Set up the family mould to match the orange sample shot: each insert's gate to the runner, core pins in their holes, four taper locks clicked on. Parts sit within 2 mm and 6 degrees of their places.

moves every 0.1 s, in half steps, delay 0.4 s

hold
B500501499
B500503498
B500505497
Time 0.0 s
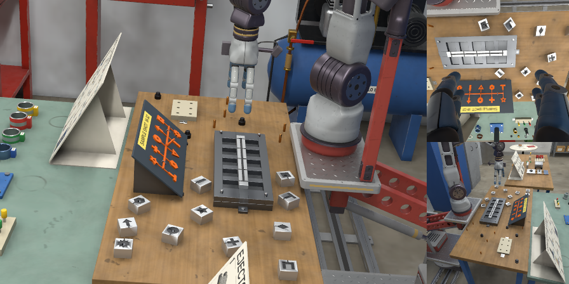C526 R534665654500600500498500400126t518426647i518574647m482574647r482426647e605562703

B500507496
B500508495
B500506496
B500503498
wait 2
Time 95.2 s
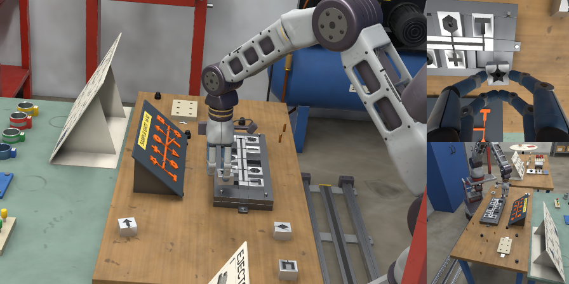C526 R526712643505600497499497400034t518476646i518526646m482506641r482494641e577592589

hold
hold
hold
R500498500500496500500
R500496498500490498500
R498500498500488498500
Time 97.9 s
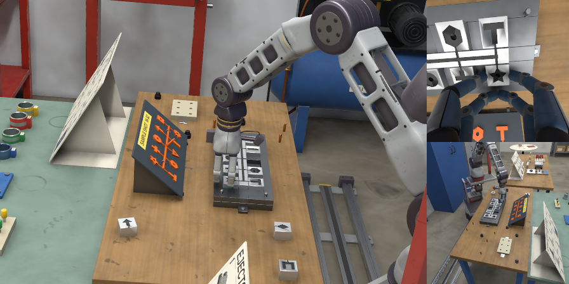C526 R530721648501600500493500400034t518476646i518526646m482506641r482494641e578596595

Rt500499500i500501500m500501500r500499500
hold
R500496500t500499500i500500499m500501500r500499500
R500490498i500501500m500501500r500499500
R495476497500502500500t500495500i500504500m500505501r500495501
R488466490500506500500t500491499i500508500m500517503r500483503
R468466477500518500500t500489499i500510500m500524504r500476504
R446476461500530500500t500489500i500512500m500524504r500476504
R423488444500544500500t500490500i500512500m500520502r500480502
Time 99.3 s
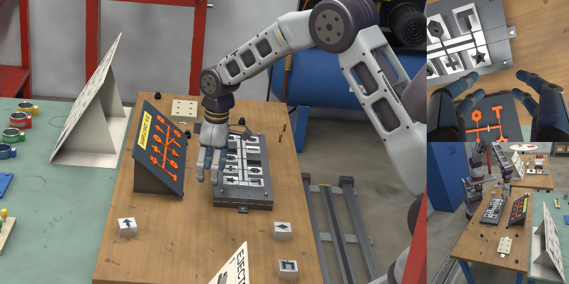C526 R519713640500600501472501404068t518458646i518542646m482536646r482465646e575594589

R399512420500562502500
R405516423498558502500
R420520435498548502500
R438518450498538502500
R462512470500524502500
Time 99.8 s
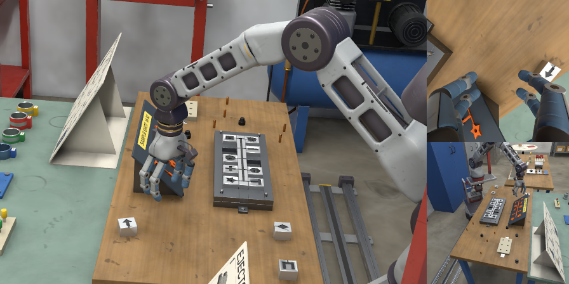C526 R491714620501600501425501433071t518456646i518544646m482542647r482458647e560600579

R481506485500512500500
hold
R498502498
hold
hold
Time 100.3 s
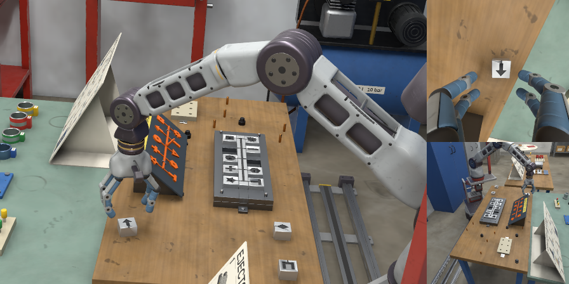C526 R473718604500600500405500468071t518456646i518544646m482542647r482457647e549609572

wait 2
R500512502500502500500t501502500i500498500m500498500r500502500
R498526502500504500500t501505500i500495500m500495500r500505500
R498532502500504500500t500509500i500491500m500491500r500509500
R498528500t500510500i500489500m500489500r500511500
R500522500t500511500i500489500m500489500r500511500
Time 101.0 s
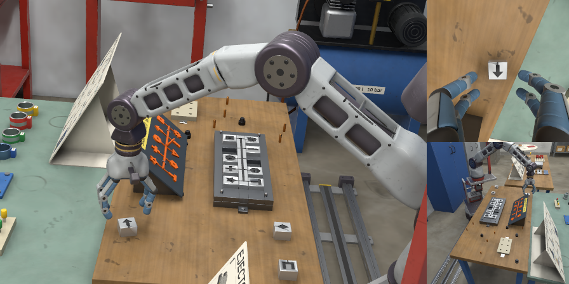C526 R472719604500600500405500470071t518457646i518544646m482542647r482457647e548610571

R500514500t500511500i500489500m500489500r500511500
R500506500t500511500i500488500m500488500r500512500
Rt500502500i500498500m500499500r500501500
Rt500504498i500493498m500494498r500506498
Rt500511496i500483494m500486494r500514494
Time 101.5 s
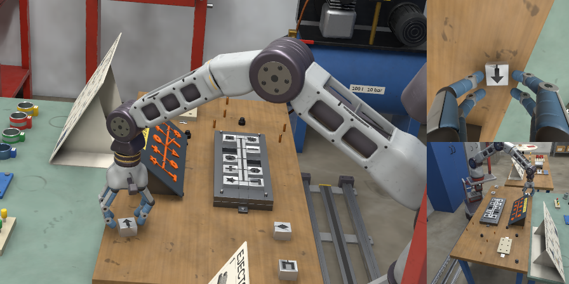C526 R472726604500600500404500472044t519470646i518531647m482530647r482470647e546614572

Rt500518493i500475490m500477490r500523490
Rt500517494i500476491m500483493r500517493
Rt500520493i500473490m500488496r500512496
Rm500493499r500507499
R500498500m500493498r500507498
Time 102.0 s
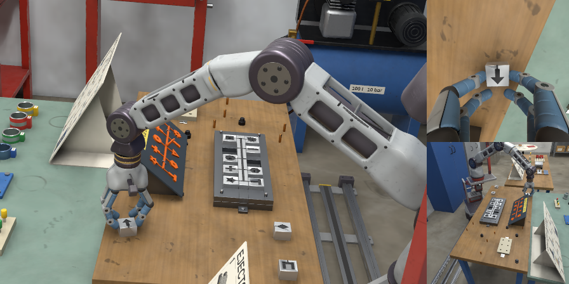C526 R472726604500600500404500472035t519474646i518525646m482515643r482485643e546614573

R500492502t500520494
R503482504
R509462515500496500500
R519444529500488500500
R536430557500478500500
R551428580498468500500
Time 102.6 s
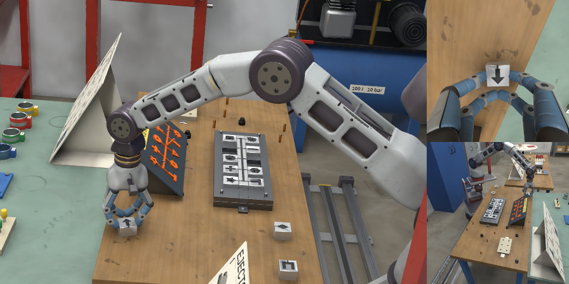C526 R472726604500600500404500472034t519475646i518525646m482506641r482494641e546614573

R562434597498462500500
R565446604498458500500
R570464608500456500500
R570482608500456498500
R570492608498456498500
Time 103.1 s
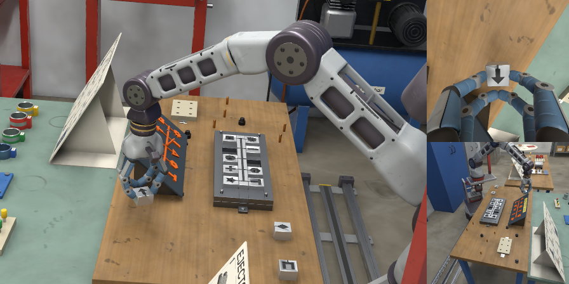C526 R480710618500600500411499454034t519476646i518526646m482506641r482494641e554606577

R570498608498456498500
R572500607498456498500
R571504605498456498500
R572510607497456496500
R571518605497456496500
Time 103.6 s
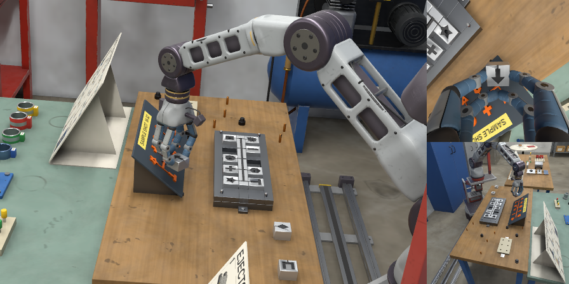C526 R499704647500600498436498423034t519476647i518526646m482506641r482494641e565604590

R571528603497456496500
R568532598497458496500
R557532583497464496500
R546526565500474498500
R527516540502484498500
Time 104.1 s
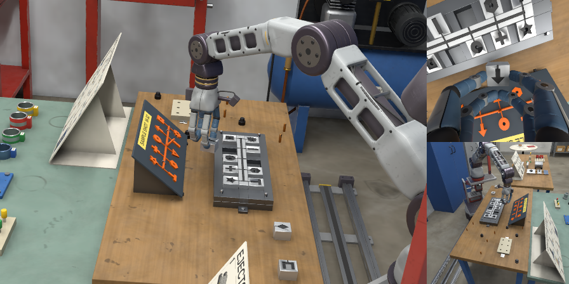C526 R518707675503600495472496404034t519476647i518526646m482506641r482494641e572613607

R513506518502492498500
R503500506
hold
R500500500500500500500
hold
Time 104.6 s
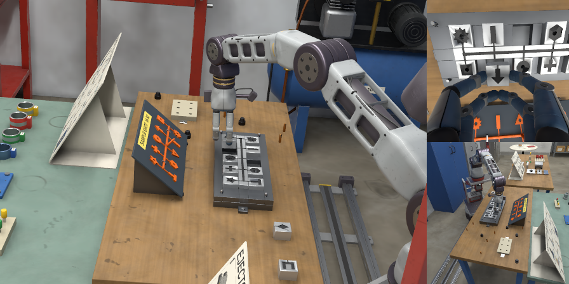C526 R530714693507600495497495400034t519476647i518526646m482506641r482494641e576627619

R500498500
hold
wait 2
R498502500500500498500
R498506502
R498510500
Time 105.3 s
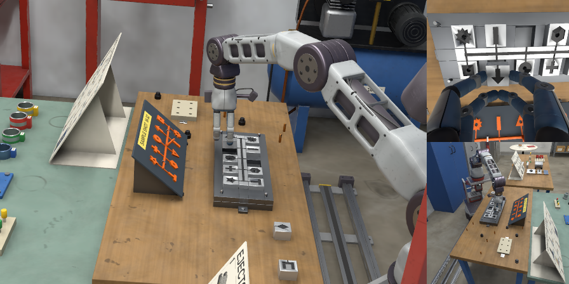C526 R530714693507600495498495400034t519476647i518526646m482506641r482494641e576628620

R502508500
R504508499
R506508501
R504506501
R502504500
R500504500
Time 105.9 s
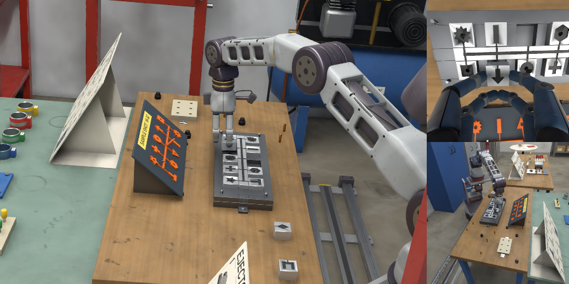C526 R530716693508600495498495400034t519476647i518526646m482506641r482494641e576629620

R500504502
R500506502501500504500
R502506500503500506500
R502506498507500507500
R502506498508500509500
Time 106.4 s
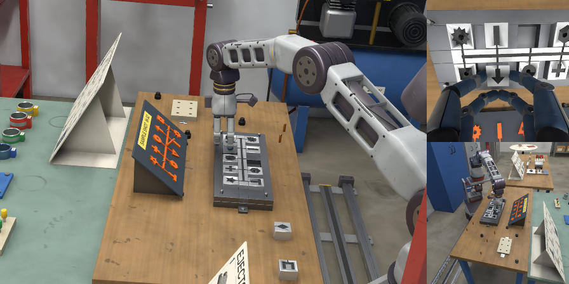C526 R531718693508600495498495400034t519476647i518526646m482506641r482494641e576630620

R502506498505500507500
R502506498
hold
R500500500
hold
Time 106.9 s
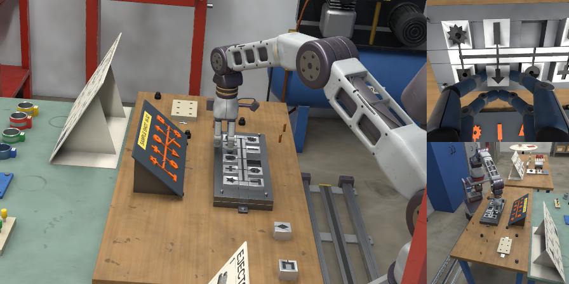C526 R531720693502600499498499400034t519476647i518526646m482506641r482494641e578625619

hold
Rt500510497i500485496m500496498r500504498
Rt500499500i500499500m500499500r500501500
Ri500501500m500501500r500499500
R500496500
R500490500t500500499m500501500r500499500
R500480500t500499500i500501500m500501500r500499500
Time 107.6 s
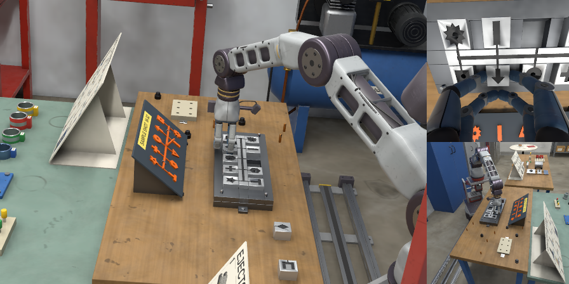C526 R531722693501600500498500400035t519475647i518526646m482506641r482494641e578624619

R500456500t500496500i500505500m500505501r500495501
R500432500t500492500i500508500m500517503r500483503
R500418498i500508500m500521504r500479504
R500416498t500497500i500504500m500518504r500482504
R500412500i500501500m500511502r500489502
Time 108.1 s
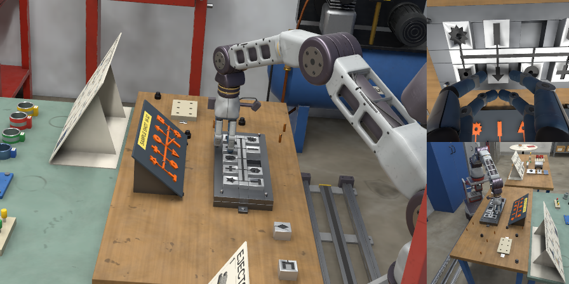C526 R531718693501600500498500400039t519473647i518528647m482508641r482492641e578623619

R502412500t500501500i500498500
R502412500m500503500
R500414500i500498500
R500414500r500499500
R500418498
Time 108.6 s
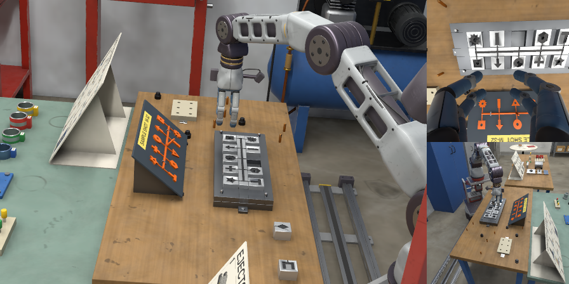C526 R531696693501600500498500400053t519466647i518535647m482531646r482469646e581615615

R500434500
R500454500
R500478500
R500492500
hold
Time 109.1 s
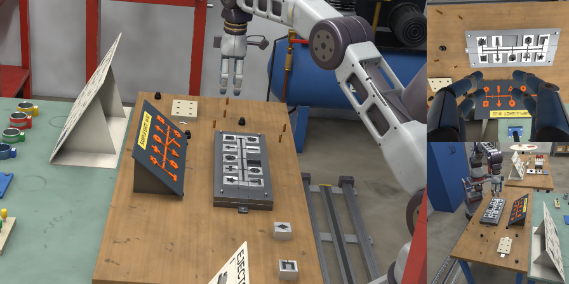C526 R531673693501600500498500400050t519467647i518533647m482533646r482468646e582612613

R500502500
hold
hold
hold
B502498503
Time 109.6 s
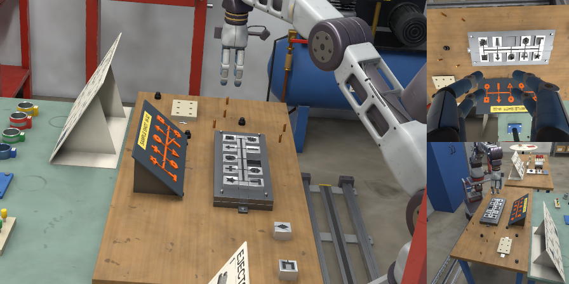C526 R531669693501600500498500400050t519467647i518533647m482533646r482468646e581613614

B510493511
B520485521
B529476532
B536469540
B541465545
B542462547
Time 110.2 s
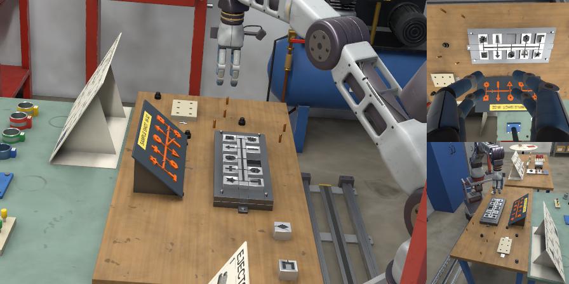C526 R526669693501600500500500400050t519467647i518533647m482533646r482468646e580613614

B538461545
B533463540
B526470533
B518479523
B509489511
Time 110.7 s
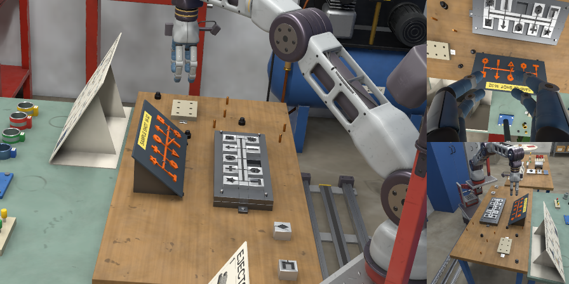C526 R496669695501600500515500401050t519467647i518533647m482533646r482468646e562613624

hold
B500500500
B500500502
B502498503
B503496503
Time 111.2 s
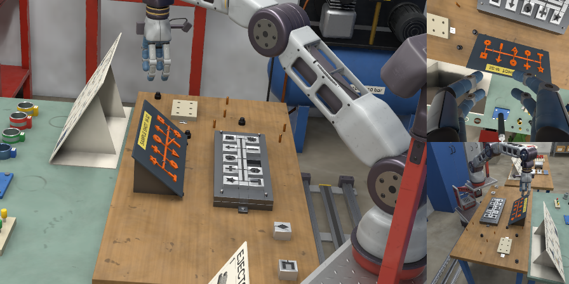C526 R481669694501600500524500403050t519467647i518533647m482533646r482468646e550613631

B503495504
B504495505
B504494506
B504493506
B505493507
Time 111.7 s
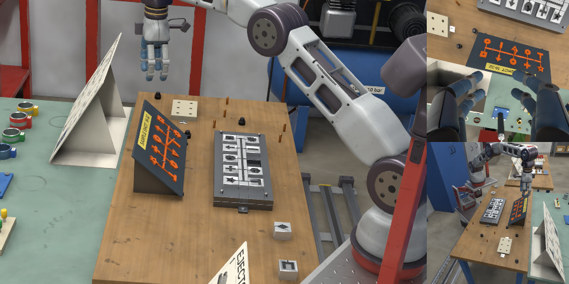C526 R480669694501600500525500403050t519467647i518533647m482533646r482468646e550613631

B506493507
B506492507
B505492508
B506492508
B506492508
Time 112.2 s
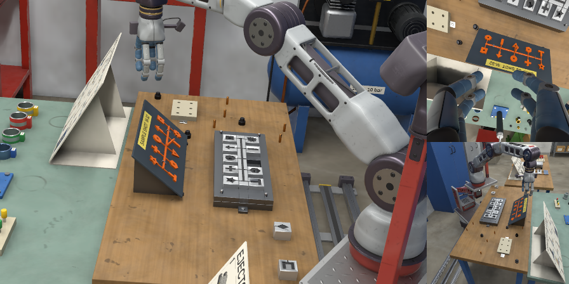C526 R476669693501600500527500404050t519467647i518533647m482533646r482468646e548613632

B506491508
B506491509
B506491509
B505491508
B505491508
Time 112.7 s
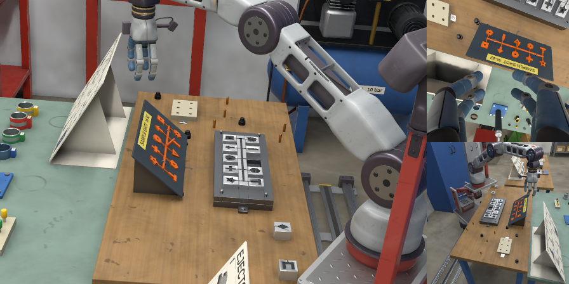C526 R471669693501600500530500405050t519467647i518533647m482533646r482468646e545613634

B506492508
B505492508
B504492507
B504493506
B504494506
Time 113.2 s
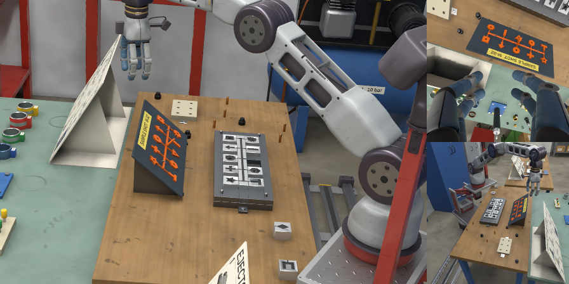C526 R467669692501600500533500406050t519467647i518533647m482533646r482468646e542613635

B504494505
B503495504
B502496504
B502497503
B502497502
